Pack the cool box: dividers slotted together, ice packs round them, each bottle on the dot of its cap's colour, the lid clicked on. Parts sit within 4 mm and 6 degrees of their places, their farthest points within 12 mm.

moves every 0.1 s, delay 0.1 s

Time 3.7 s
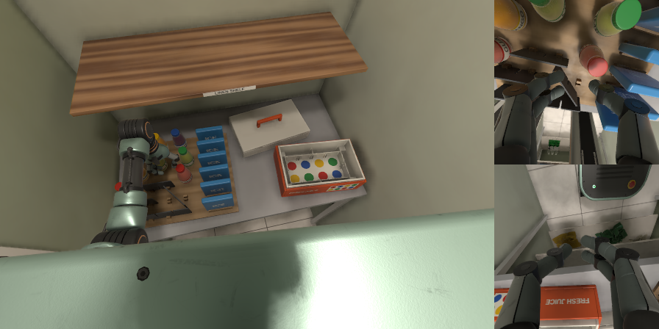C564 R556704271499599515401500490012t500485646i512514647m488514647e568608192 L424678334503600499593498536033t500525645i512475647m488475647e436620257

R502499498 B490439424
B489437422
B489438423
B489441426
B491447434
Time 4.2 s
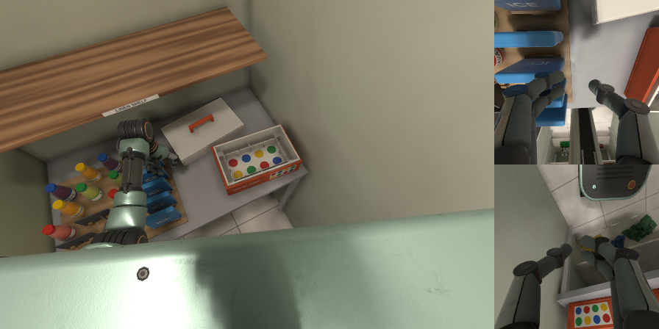C564 R555705271498599515401500490012t500485646i512514647m488514647e565607191 L422678334502600499593498536033t500525645i512475647m488475647e434620257

B492455443
B495464455
B496474467
B499487483
hold
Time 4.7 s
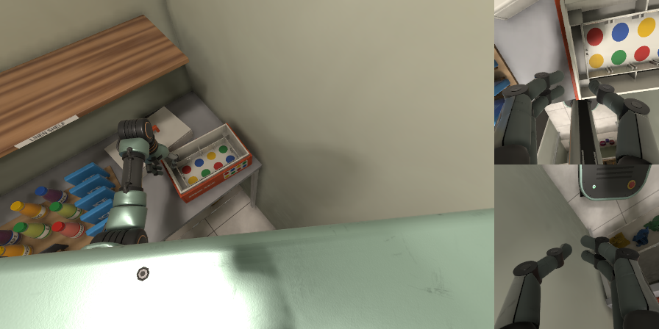C564 R554705271498599515401499490012t500485646i512514647m488514647e561608193 L421678334502600499593499536033t500525645i512475647m488475647e428620256

hold
hold
hold
hold
L503499499
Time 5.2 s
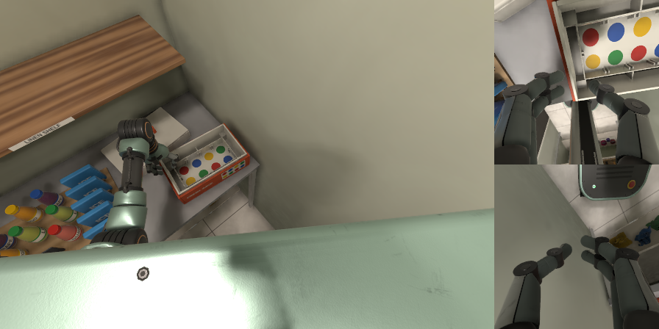C564 R555704271498599515401500490012t500485646i512514647m488514647e564608194 L423678334502600499593498536033t500525645i512475647m488475647e431620256

L499504499500497501500
L494511498499493503500
L490518498499488504500
L490521499499487504500
L492519499499488504500
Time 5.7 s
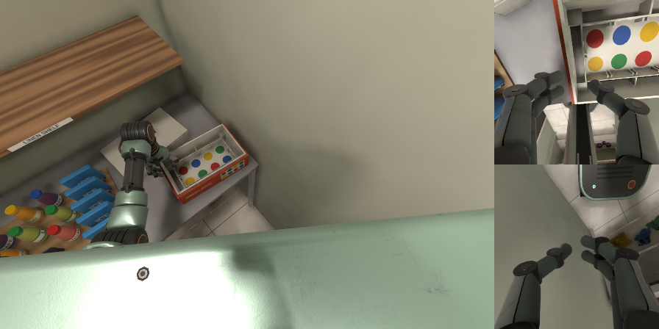C564 R555704271498599515401500490012t500485646i512514647m488514647e563608194 L420683334499600498588502547033t500525645i512475647m488475647e430620257

L494515498499490503500
L497508499500494502500
hold
L500499499
hold
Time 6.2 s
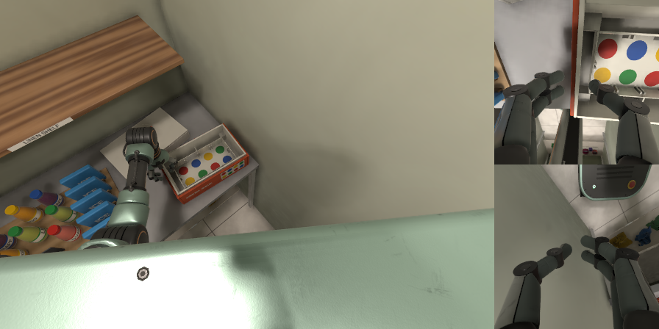C564 R555705271498599515401500490012t500485646i512514647m488514647e562608194 L417689334495600497582506557033t500525645i512475647m488475647e430620258

hold
hold
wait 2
L499499499
hold
hold
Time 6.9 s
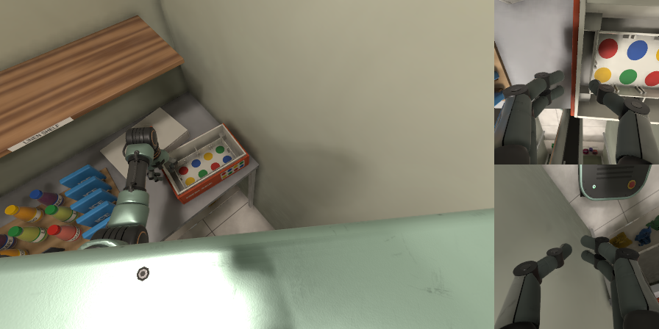C564 R555705271498599515401500490012t500485646i512514647m488514647e562608194 L417689334495600497582506556033t500525645i512475647m488475647e430620258

hold
L499512500t500497500i500502500m500502500
L498525500t500486496i500510497m500510497
L498529500t500496499i500503499m500503499
L499523500t500486495i500512497m500512497
L500513499t500505502i500498502m500498502
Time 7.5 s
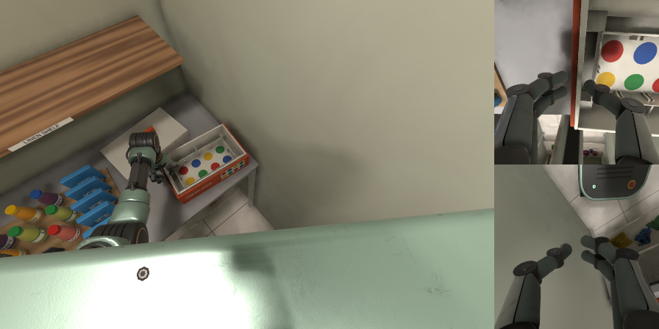C564 R555704271498599515401500490012t500485646i512514647m488514647e563608194 L416698334495600497582506556019t500517643i512481645m488481645e430619261

hold
L501500498t500509503i500495502m500495502
Lt500504501
Lt500496500i500504500m500504500
L500500500t500489500i500509500m500509500
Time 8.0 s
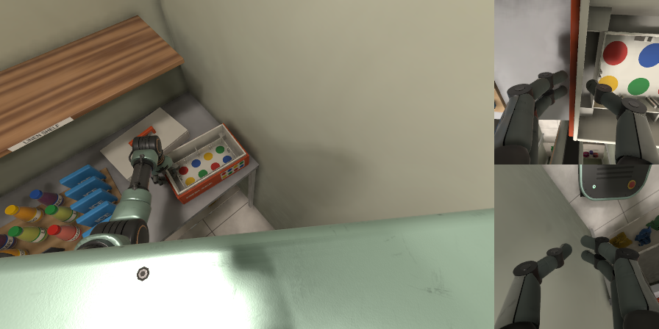C564 R555705271498599515401500490012t500485646i512514647m488514647e562608194 L416700334495600497582506556026t500522645i512479647m488479647e430619261

Lt500496499i500504499m500504499
Lt500486495i500512496m500512496
Lt500477488i500520491m500520491
Lt500471482i500526487m500526487
Lt500472483i500525488m500525488
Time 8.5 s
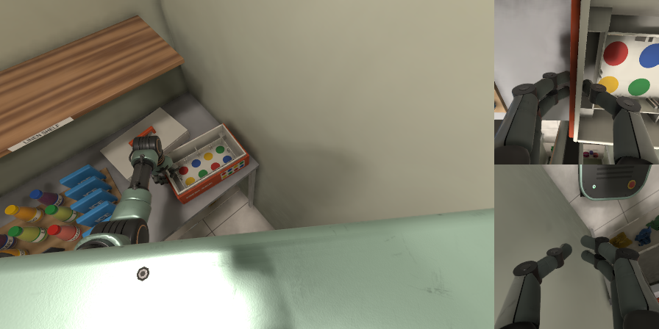C564 R555704271498599515401500490012t500485646i512514647m488514647e563608194 L416701334495600497582506556009t500513644i512486646m488486646e430619261

Lt500472483i500525488m500525488
L500499499
L496499494
L491498488
L483499479500499500500
L476499471
L472499466499498501500
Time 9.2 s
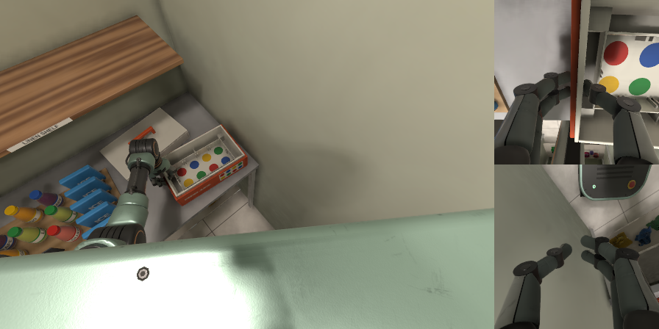C564 R554705271498599515401500490012t500485646i512514647m488514647e562607193 L412701329496600497582505557009t500514644i512487646m488487646e426620253

L471499464499498501500
L472499466500498500500
L471499465
L472499466499499500500
L474499467499499501500
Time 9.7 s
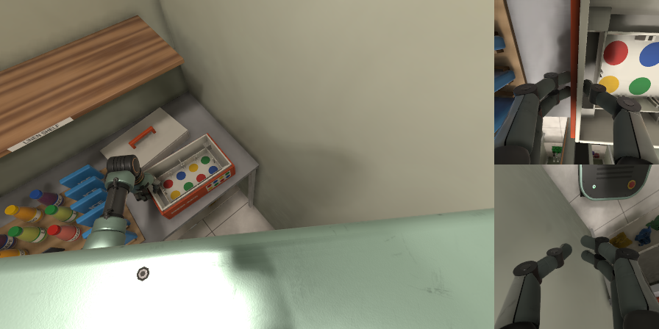C564 R555705271498599515401500490012t500485646i512514647m488514647e562608193 L399701314496600497580505559009t500514644i512487646m488488646e415621239

L478499472499499501500
L483499478500499500500
L490499487
hold
hold
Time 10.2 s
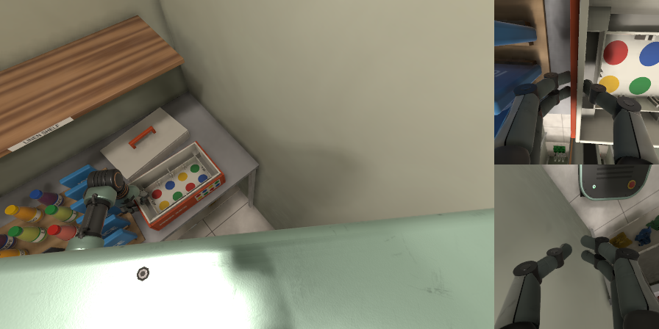C564 R555704271498599515401500490012t500485646i512514647m488514647e563608194 L392701305496600497579505561009t500514644i512487646m488488646e409619232

hold
L499498498t500477488i500519492m500518492
Lt500492497i500507498m500506498
Lt500501500i500499500m500499500
L500497499t500502500i500498500m500498500
L501491499t500503500i500497500m500497500
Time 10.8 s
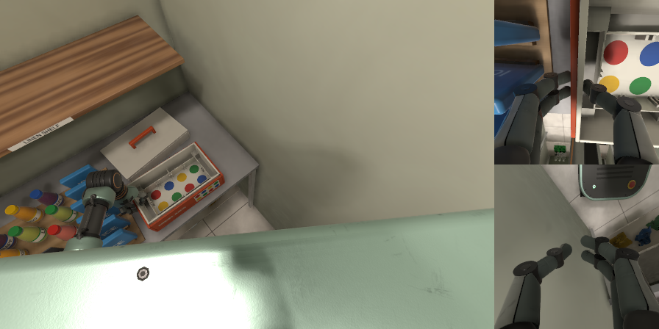C564 R555704271498599515401500490012t500485646i512514647m488514647e563608194 L391701304495600497579505561013t500516645i512486646m488486646e409619232

L501484499t500503500i500496500m500496500
L501477499t500505500i500495500m500494500
L500473498i500495500
L496471491498503500500t500503501
L490472482497508499500m500498500
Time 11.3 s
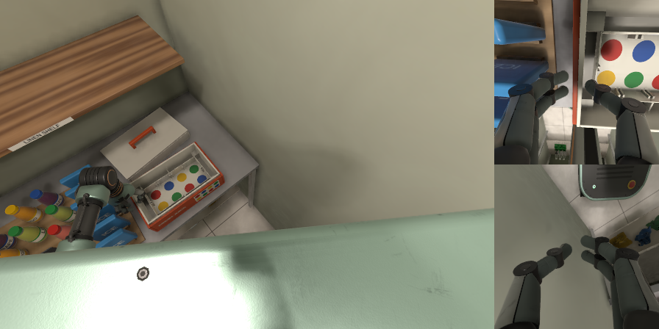C564 R555705271498599515401500490012t500485646i512514647m488514647e563608194 L391691303495600497579506560024t500521645i512480646m488480646e404616227

L483477470496513499500
L478483460495516498500
L476488456495518498500
L476492455495519498500
L477495456495519498500
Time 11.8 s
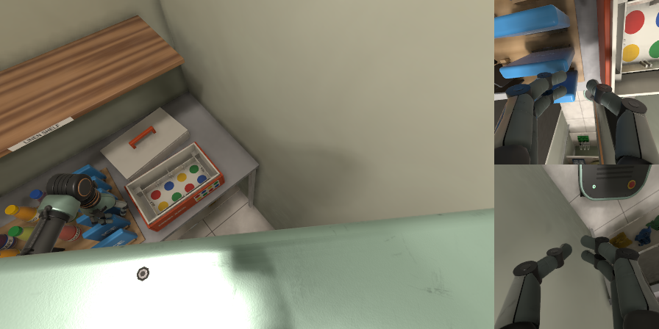C564 R555704271498599515401500490012t500485646i512514647m488514647e563608194 L381682286496599491592508537026t500522645i512479646m488479646e385601214

L477497457494518498500
L477498458494518498500
L478501460494518498500
L478505462495518498500
L478509464496518498500
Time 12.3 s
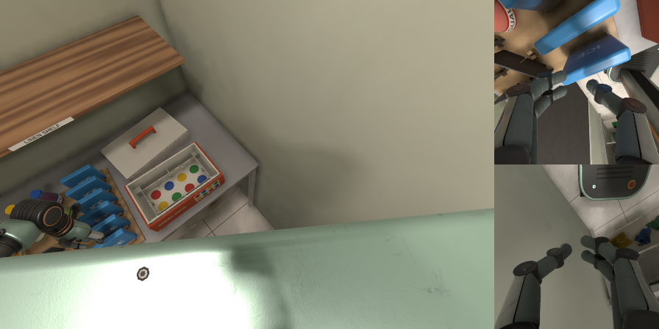C564 R555704271498599515401500490012t500485646i512514647m488514647e563608194 L369682264495598482600506505026t500522645i512479646m488479646e371579208

L478513469498519498500
L477517473499519497500
L474517478501519497500
L473516481503519497500
L473513484504518498500
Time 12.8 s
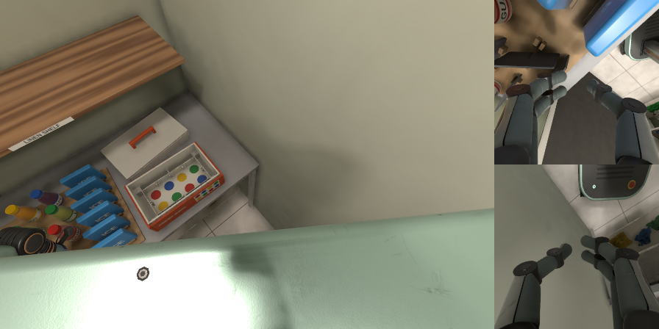C564 R555704271498599515401500490012t500485646i512514647m488514647e563608194 L356689250493598483596501471026t500522645i512479646m488479646e370575205

L474512484504518498500
L475510485505519498500
L477508485505519498500
L478506484506519499500
L479505483507518499500
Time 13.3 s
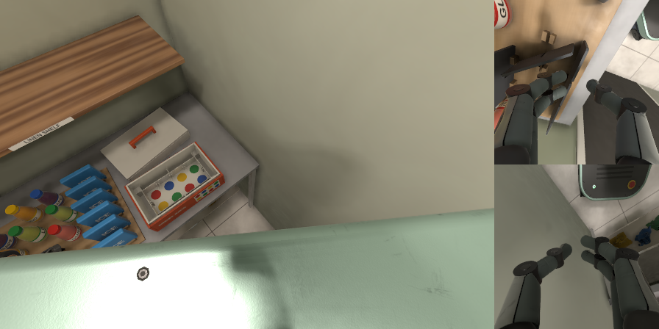C564 R555704271498599515401500490012t500485646i512514647m488514647e563608194 L343695242494600493582501442026t500522645i512479646m488479646e370574204

L481504483508517500500
L483503485508516501500
L488502488506513501500
L491501491504509501500
L496499496502505501500
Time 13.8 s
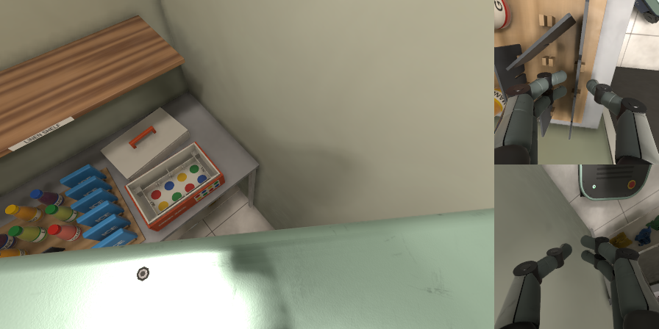C564 R555704272498599515401500490012t500485646i512514647m488514647e563608194 L334698235494600507564510423026t500522645i512479646m488479646e371574201

hold
L501499501
hold
hold
hold
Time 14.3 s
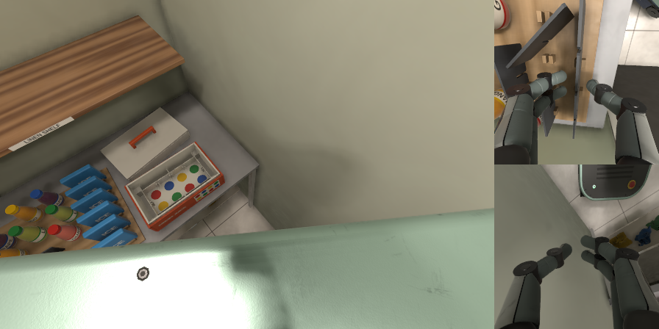C564 R555704271498599515401500490012t500485646i512514647m488514647e563608194 L333698234493599509561511422026t500522645i512479646m488479646e372574201

hold
L501498501
L502498502
hold
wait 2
L501510501t500495500i500505500m500504500
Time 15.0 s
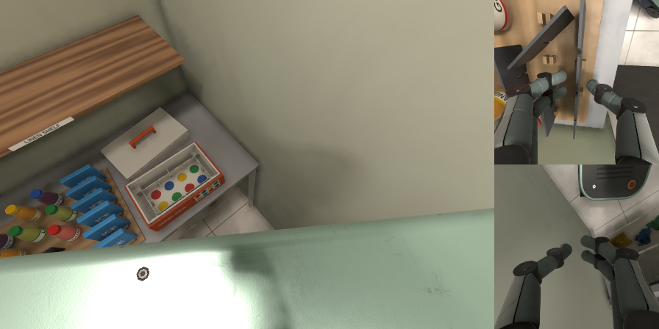C564 R555704271498599515401500490012t500485646i512514647m488514647e563608194 L333697235493599509561511422026t500522645i512479646m488479646e371573201

L501521502
L503525502t500495500m500504500
L502519501t500497500i500504500m500504500
L502511500t500497499m500502500
Lt500488495i500509497m500508497
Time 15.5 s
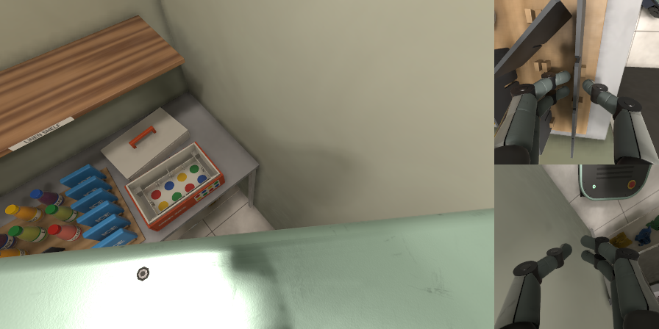C564 R555704271498599515401500490012t500485646i512514647m488514647e563608194 L334707235493599509561511422015t500516645i512485647m488484646e379587202

Lt500497499i500502499m500502499
Lt500492497i500507498m500507498
Lt500506503i500497502m500498502
Lt500500503i500501502m500501502
L500500500t500505503i500497502m500501502
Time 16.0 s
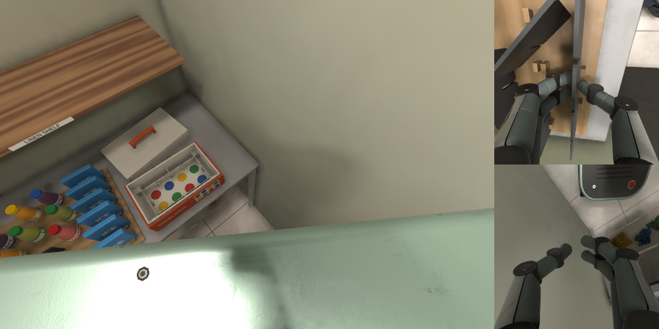C564 R555704271498599515401500490012t500485646i512514647m488514647e563608194 L334707235493599509561511422007t500512645i512488646m488487646e378587202

L501501500t500503501m500504501
Li500498500m500505500
Lm500506500
Lt500497499i500503499m500502499
Lt500484493i500513495m500510495
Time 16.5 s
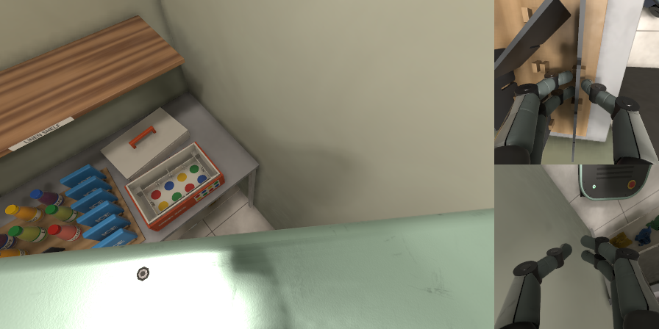C564 R555704271498599515401500490012t500485646i512514647m488514647e563608194 L334708235493599509561511422008t500515646i512487647m488493647e379588202

Lt500473485i500522490m500519489
Lt500470481i500524487m500524486
Li500520489m500524486
L500496500t500473483i500520489m500525486
L500490500
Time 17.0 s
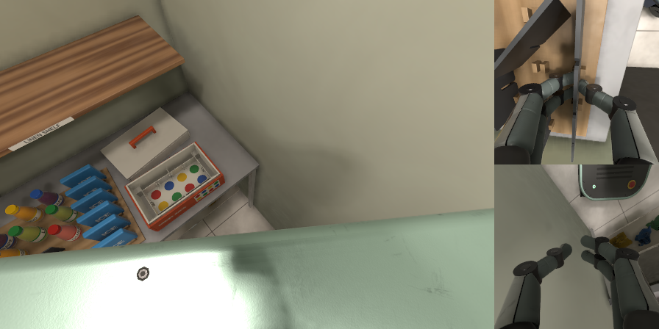C564 R555704271498599515401500490012t500485646i512514647m488514647e563608194 L334708235493599509561511422000t500508643i512493645m488494646e379587202

L501483500i500521489
L502479500
L506479501499501500500
L516482504496502500500
L528486507492502500500
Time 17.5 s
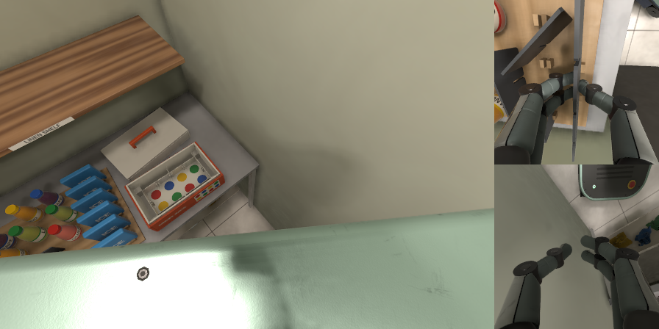C564 R555704272498599515401500490012t500485646i512514647m488514647e563608194 L336699236493600507560509421000t500508643i512493645m488494646e372575201

L540489513488502500500
L546488519485502500500
L545481527485501501500
L541474531487500502500
L538470532490500501500
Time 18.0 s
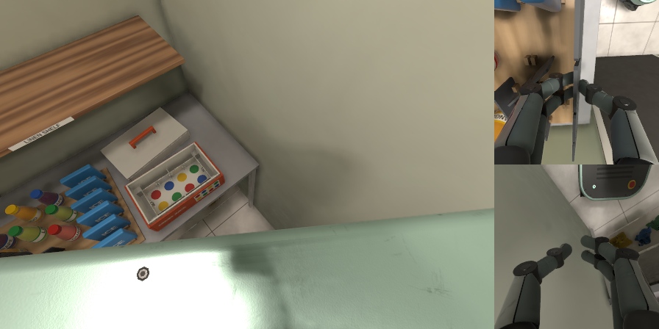C564 R555704271498599515401500490012t500485646i512514647m488514647e563608194 L357691246492598484558492419000t500508643i512494645m488494646e370573204

L537470533494500500500
L536472534498500499500
L537475536500500498500
L538478537502500498500
L539482537505500498500
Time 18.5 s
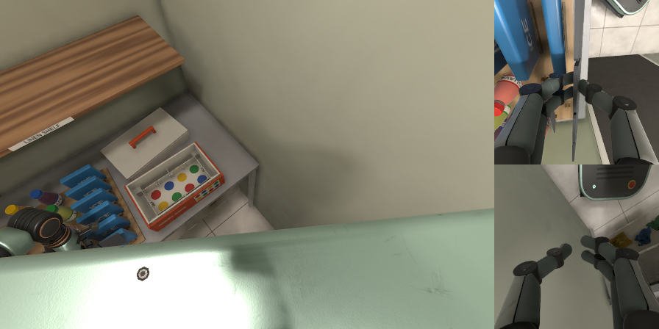C564 R555704271498599515401500490012t500485646i512514647m488514647e563608194 L376678263493598480558487419000t500508643i512493645m488494646e371579208

L540486539507499499500
L539490540508499499500
L538495542509499500500
L536498543509500501500
L535501545509499501500
